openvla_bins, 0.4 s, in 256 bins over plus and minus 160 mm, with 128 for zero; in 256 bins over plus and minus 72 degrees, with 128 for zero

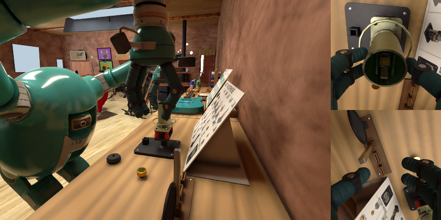R -24 0 316, 0 97 25, -85 -13 51, 39, tips 0 -29 146, 12 28 147, -12 27 147. L -3 -17 616, -1 97 25, 97 7 -23, 44, tips 0 31 145, 12 -30 146, -12 -30 147. Base. Camera 328, -1 -97 -26

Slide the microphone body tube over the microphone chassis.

128 128 128 128 128 128 79 128 128 128 128 128 128 128 128 128 128 128 128 128 128 128 96 128 137 130 128 121 129 128 121 129 128 128 128
